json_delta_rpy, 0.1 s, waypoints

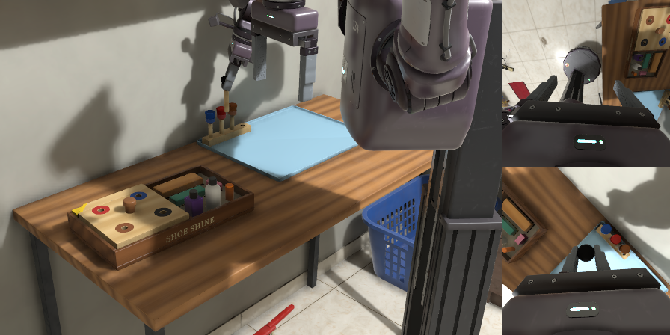R 351 -500 203, 34 1 -94, 2 -100 0, 29. L 271 130 418, 0 0 -100, 52 -85 0, 110. Base. Camera 366 1067 734, -5 -89 -44, -100 5 1

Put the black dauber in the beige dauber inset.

{"right": {"position": {"x": 39.9, "y": 117.0, "z": -7.8}, "rotation": {"roll": 0.0, "pitch": -0.4, "yaw": 3.5}, "grip": 0.22}, "left": {"position": {"x": 0.0, "y": 0.0, "z": 0.1}, "rotation": {"roll": 0.1, "pitch": 0.1, "yaw": -0.4}}, "base": {"forward": -0.4, "left": -0.4, "turn_left": 0.1}}
